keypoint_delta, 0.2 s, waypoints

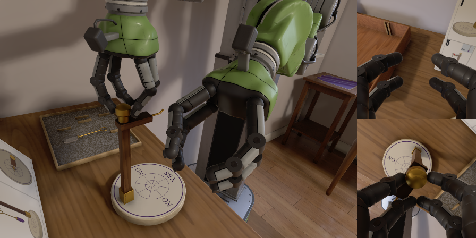R -72 184 362, 1 100 0, -96 1 28, 25, tips 18 -20 146, 18 21 146, -18 7 146, -18 -7 146. L 37 168 194, -48 54 -70, -83 0 56, 36, tips 18 26 146, 18 -26 147, -18 -26 147, -18 26 147. Camera 430, 5 49 87, 100 -10 0

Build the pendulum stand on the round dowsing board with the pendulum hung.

R500500500512500496489500503t500491500i500508500m500513500r500487500 L500500500504500497496500502t500501500i500500500m500500500r500500500
